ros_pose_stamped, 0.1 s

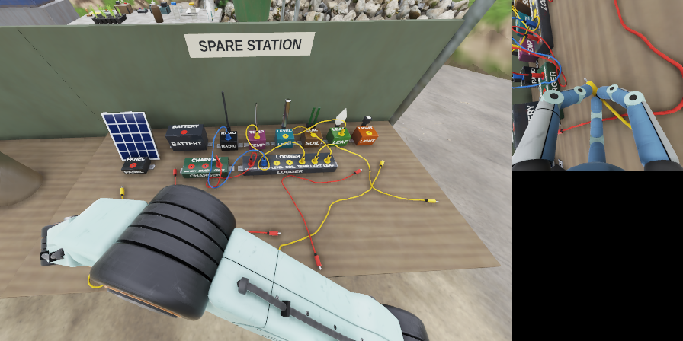R 268 436 41, 42 -58 -70, -41 57 -72, 8, tips 0 -18 146, 9 3 144, -8 3 144. Base. Head -3 54. Camera 57 207 581, 58 -3 -81, -5 -100 0
pose: {position: {x: 0.2685, y: 0.4364, z: 0.0406}, orientation: {x: -0.283, y: 0.876, z: -0.370, w: 0.122}}
gripper: {position: 0.0079}
thumb: {thumb_x: 0.0000, thumb_y: -0.0178, thumb_z: 0.1463}
index: {index_x: 0.0089, index_y: 0.0026, index_z: 0.1443}
middle: {middle_x: -0.0084, middle_y: 0.0027, middle_z: 0.1441}
base: {forward: 0.0000, left: 0.0000, turn_left: 0.000}
head: {pan: -0.050, tilt: 0.949}

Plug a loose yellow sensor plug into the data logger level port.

pose: {position: {x: 0.2743, y: 0.4062, z: 0.0831}, orientation: {x: -0.278, y: 0.890, z: -0.348, w: 0.101}}
gripper: {position: 0.0000}
index: {index_x: -0.0012, index_y: 0.0016, index_z: 0.1388}
middle: {middle_x: 0.0023, middle_y: 0.0019, middle_z: 0.1384}
base: {forward: -0.0002, left: -0.0003, turn_left: 0.000}
head: {pan: -0.052, tilt: 0.947}
